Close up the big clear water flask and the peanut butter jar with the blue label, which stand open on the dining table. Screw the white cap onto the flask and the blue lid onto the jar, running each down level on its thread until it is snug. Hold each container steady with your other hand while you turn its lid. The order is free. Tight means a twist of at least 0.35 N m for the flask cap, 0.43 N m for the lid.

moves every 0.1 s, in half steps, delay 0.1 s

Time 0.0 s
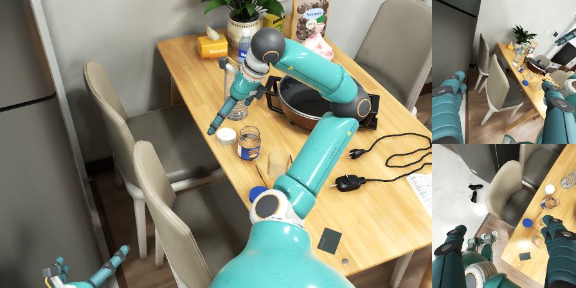C543 R508689477469593519556502583126t500425646i512574647m488574647e581684479 L436714390511529595593464500126t500575645i512426647m488426647e420756288

hold
R502494500e493500511 L500492500e501488494
R504478498e483494526 L502476498e504466486
R504460498500500502500e478480532 L502460498500500502500e508448481
R502450498e483464522 L502450500502500502500e510438481
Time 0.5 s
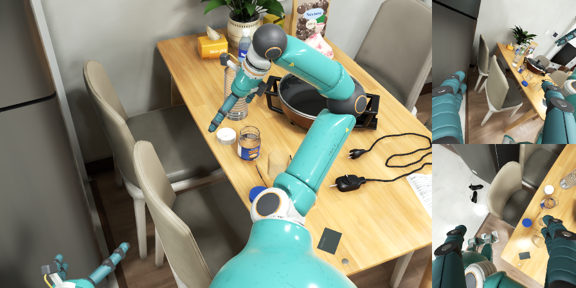C543 R508684477468593519556502583126t500425646i512574647m488574647e578682483 L436708390511528595593464500126t500575645i512426647m488426647e420749286

R502448498502500500500e491456511 L502448500e510436483
R500456500e497456506 L500456498e512444485
R496468502e499462508 L498470500e518456484
R494486503498500498500e498472514 L496488502498500498500e522470482
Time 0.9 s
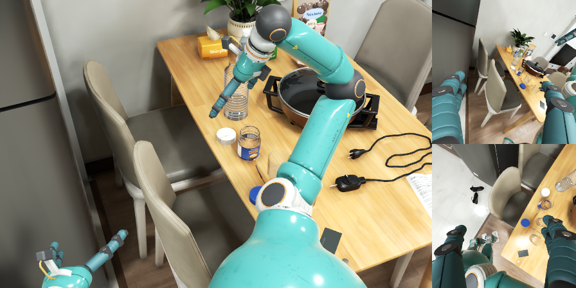C543 R508674477468593520556501583126t500425646i512574647m488574647e577672485 L436698390511528595594465500126t500575645i512426647m488426647e423737282

R494500503 L496504502e515488490
R496504502
hold
hold
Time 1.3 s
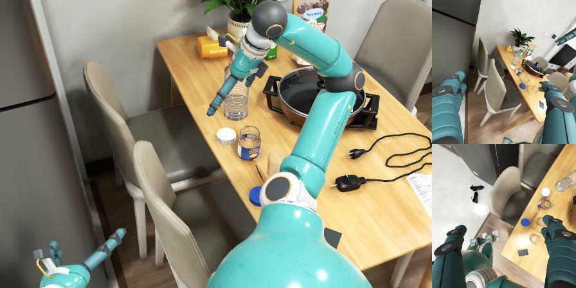C543 R507675477469593519556502583126t500425646i512574647m488574647e577671487 L436699390511529595593464500126t500575645i512426647m488426647e425736281

hold
E572500
hold
hold
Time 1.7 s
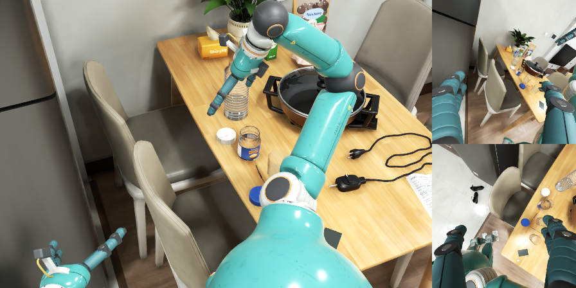C543 R508675477469593519556502583126t500425646i512574647m488574647e577671486 L436699390511529595593464500126t500575645i512426647m488426647e425735281

hold
hold
hold
R480526512502506501500t500508500i500492500m500492500e510498491
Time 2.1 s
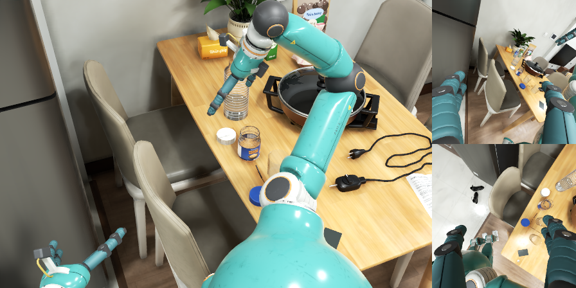C543 R508674477469593519556502583126t500425646i512574647m488574647e577671486 L436699390511529595593464500126t500575645i512426647m488426647e425735281

R461554524502512501500t500507502i500498501m500498501e525492480
R451576537504516501500t500512504i500491503m500491503e523492479
R446590550507522503500t500502499i500497499m500497499e513496490
R455600562507526503500i500498499m500498499e507506498
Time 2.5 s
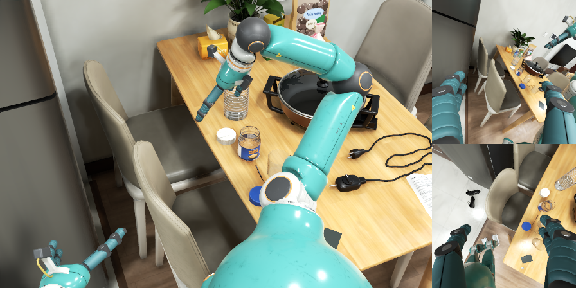C543 R498690485471592526565499576114t500435648i512566649m488566649e580670483 L436699390511529595593464500126t500575645i512426647m488426647e425735281

R470600572509528505500i500500498m500500498e513506494
R486596580510530508500t500501499i500498499m500498499
R499592585512532509500t500504502i500496501m500496501 L500498500
R509592589512534507500t500517503i500487502m500487502
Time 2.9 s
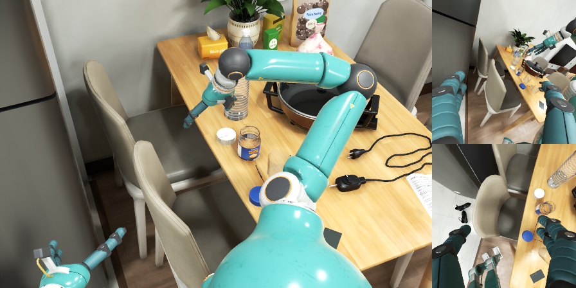C543 R494712502474589538581498559112t500435646i512564647m488564647e584670481 L436699390511529595593464500126t500575645i512426647m488426647e425735281

R513592589512534507500t500503500i500498500m500498500
R521592585514532508500t500509501i500493501m500493501
R530592582517532506500t500492497i500505498m500505498
R543590579517530506500t500494498
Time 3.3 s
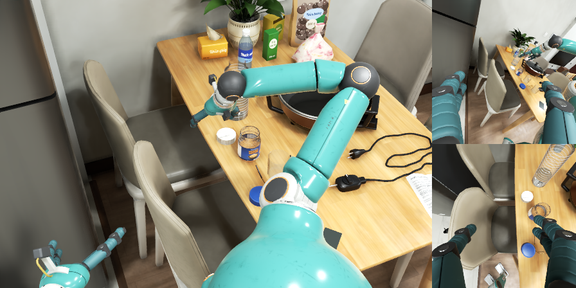C543 R499732521482583552593497537098t500443647i512558648m488558648e582667480 L436699390511529595593464500126t500575645i512426647m488426647e425735281

R553590574517528506500t500493498e493502508
R567588566518526505500e495506509
R576584559516524504500
R584580554515520506500i500501500m500501500
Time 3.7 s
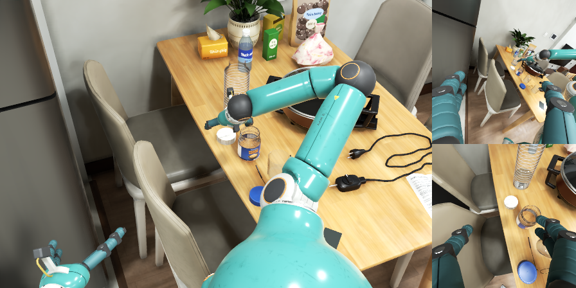C543 R511749535489577563598497521109t500437646i512562646m488562646e581668481 L436699390511529595593464500126t500575645i512426647m488426647e425735281

R583574547513516505500
R571558534507510503500
R551540524504506501500
R528522515504504501500
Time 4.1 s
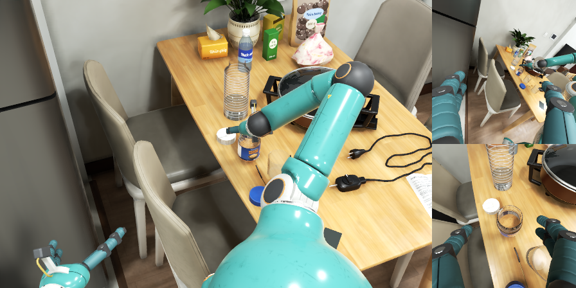C543 R529764544493571570599500510110t500436645i512563646m488563646e581669482 L436699390511529595593464500126t500575645i512426647m488426647e425735281

R512510507
hold
hold
R500500500
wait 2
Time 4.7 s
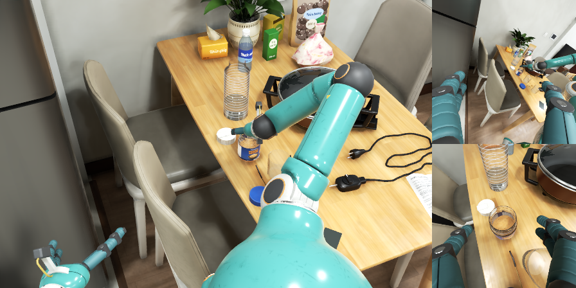C543 R530766545493571570600500509110t500436645i512563646m488563646e581670483 L436699390511529595593464500126t500575645i512426647m488426647e425735281

R498516512t500506500i500494500m500494500
R495534524
R495542530
R495538530i500494500m500494500
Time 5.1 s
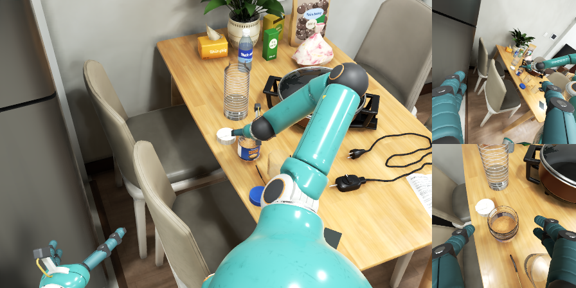C543 R529771549493571570600500510100t500441645i512558646m488558646e579672486 L436699390511529595593464500126t500575645i512426647m488426647e425735281

R498530523t500501500i500494500m500494500
R498522516t500502500i500494500m500494500
R499516515t500503500i500494500m500494500
R498514512t500504500i500494500m500494500
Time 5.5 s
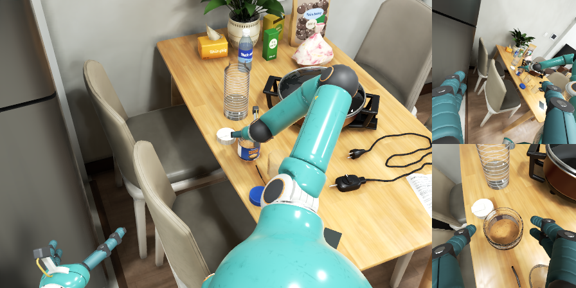C543 R529777554493571570600500510091t500443645i512551646m488551646e575677491 L436699390511529595593464500126t500575645i512426647m488426647e425735281

R498508506t500504500i500494500m500494500
Rt500504500i500494500m500494500
Rt500504500i500494500m500494500
R500500500t500504500i500495500m500495500
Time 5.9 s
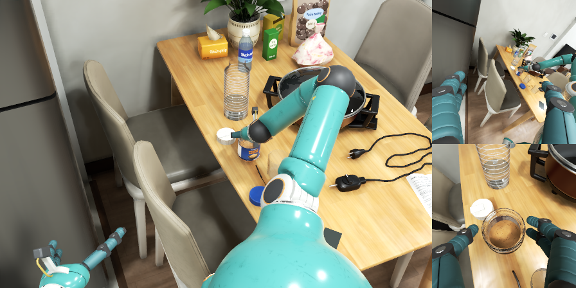C543 R529778554493571570600500509079t500448645i512544646m488544646e574678492 L436699390511529595593464500126t500575645i512426647m488426647e425735281

Rt500505500i500495500m500495500
Rt500505500i500495500m500495500
Rt500505500i500495500m500495500
Rt500504500i500495500m500500501
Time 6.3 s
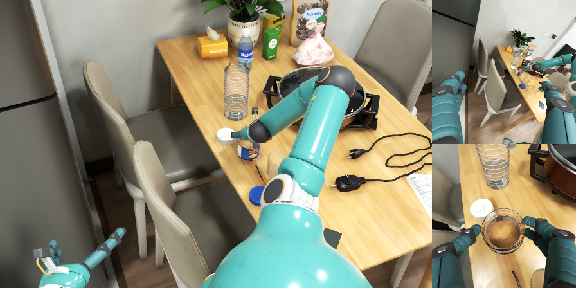C543 R529779555493571570600500509069t500453645i512539646m488541646e574678492 L436699390511529595593464500126t500575645i512426647m488426647e425735281

Rt500504500i500495500m500501500
Rt500505500i500499500m500501500
Rt500505500i500501500
Rt500505500
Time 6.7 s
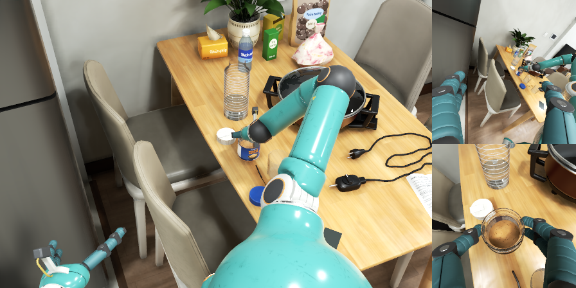C543 R529778555493571570600500510064t500459646i512539646m488542647e574678492 L436699390511529595593464500126t500575645i512426647m488426647e425735281

Ri500495500m500496500
Rt500514498i500486498m500487499
Rt500524495i500478496m500480497
Rt500527493i500478495m500479496
Rt500529493i500477495m500479496
Rm500479496
R501498498t500528493 L499504504500500496500t500496500i500504500m500504500
R501488498 L489520522499496480500t500495500i500505500m500505500
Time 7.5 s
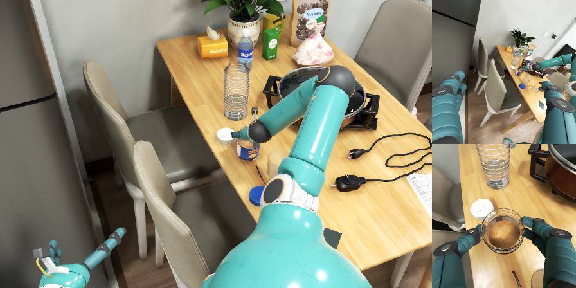C543 R528778555493571570600500510060t500460645i512536646m488539646e574678492 L436699390511529595593464500126t500575645i512426647m488426647e425736281

R500472500 L480536541498492461500t500495500i500505500m500505500
R496444500 L473544554498490444500t500496500i500504500m500504500
R490422494500498500500 L472546556495488434500t500496500i500505500m500505500
R466410483500494500500e526470465 L474546552493488429500
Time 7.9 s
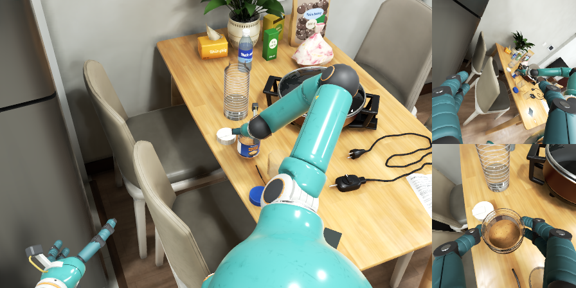C543 R528770554493571570600500510060t500460645i512536646m488539646e577673487 L431707400515526595576435506119t500569646i512433647m488433647e425742289

R441410471501490503500 L475544548493488429500t500497500
R424420464501486503500 L476540546493488429500t500496501i500504501m500504501
R414428461501484503500 L477538543491488428500t500499500i500500499m500500499
R410436455501480503500 L477538543491490428500t500496501i500504501m500504501
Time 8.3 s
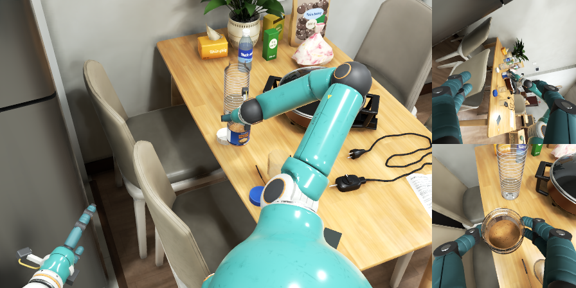C543 R514752548487570570598501518060t500460645i512536646m488539646e580669483 L425716411520521596529406515110t500564646i512437647m488437647e425749297

R406444449501478503500 L477538543489492427500t500502499i500499499m500499499
R405456446501476503500 L480536541489492429500t500501499
R405468442502474505500 L480536541489492429500
R405476440502474505500 L477536543486494430500
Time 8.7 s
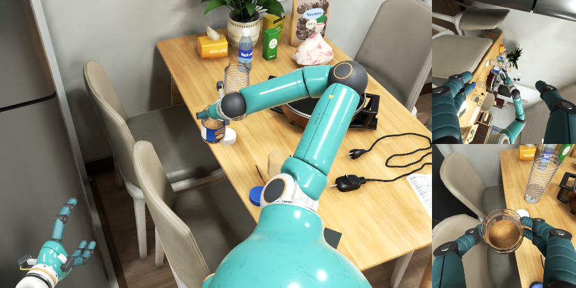C543 R496742538476570567595502532060t500460645i512536646m488539646e577671486 L421723419524517595481404522110t500565646i512438647m488438647e426753303

R402482437503472503500 L476536544484496430500i500499500m500499500
R403486435503470503500 L478540547484496430500
R406488434503468503500 L475544548484496430500
R407486430503468503500 L474544552484496430500
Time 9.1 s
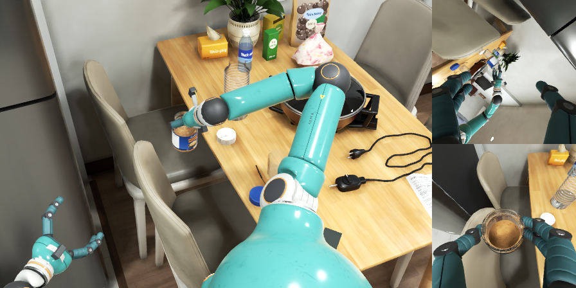C543 R471738522458567561584504554060t500460645i512536646m488539646e567679495 L416732431530513594429437531112t500565645i512436646m488436646e427757315

R408488426503468503500 L473546554484498431500
R411490425503466503500 L476544551485498445500
R414492422505466504500e434542526 L480536541489498462500
R418492417505468504500e427538521 L488522525493500478500
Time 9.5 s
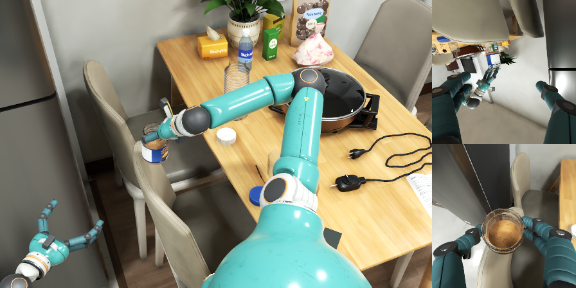C543 R451736506443565550568504573060t500460645i512536646m488539646e553690503 L410742442534508594409479535112t500565645i512436646m488436646e428757326

R421492411503468503500 L494510510497500492500
R427496412504468501500
R429498406506470502500
R433498406505474504500 L500500500500500500500
